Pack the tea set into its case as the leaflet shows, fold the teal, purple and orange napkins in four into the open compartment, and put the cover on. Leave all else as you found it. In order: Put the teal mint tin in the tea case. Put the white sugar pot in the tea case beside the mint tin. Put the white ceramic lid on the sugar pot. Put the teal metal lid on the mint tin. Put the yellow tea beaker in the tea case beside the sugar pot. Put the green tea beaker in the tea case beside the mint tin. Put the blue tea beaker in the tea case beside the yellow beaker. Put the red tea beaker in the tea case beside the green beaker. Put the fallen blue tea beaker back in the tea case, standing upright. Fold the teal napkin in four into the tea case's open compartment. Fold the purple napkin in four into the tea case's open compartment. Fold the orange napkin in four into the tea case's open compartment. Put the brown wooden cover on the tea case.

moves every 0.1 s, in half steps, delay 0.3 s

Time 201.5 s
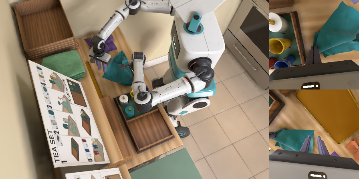C560 R455794455500600500411500546030e502708511 L506803436493600497459500591002e516723364

R506524492
R504522496500498500500
R503518497499498501500
R501514499
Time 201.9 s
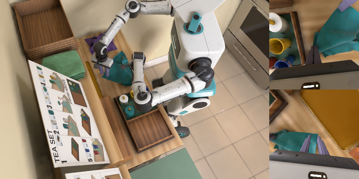C560 R458800451501600500409500542030e502712508 L506803436493600497459500591002e516723364

R500510500
R500506500
hold
hold
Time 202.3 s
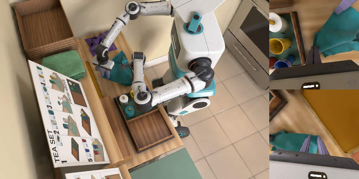C560 R459804450500600500408500540030e502714508 L506803436493600497459500591002e516723364

R500500500500500500497
R500504500500500500508
R500506500
R500508500
R500508500
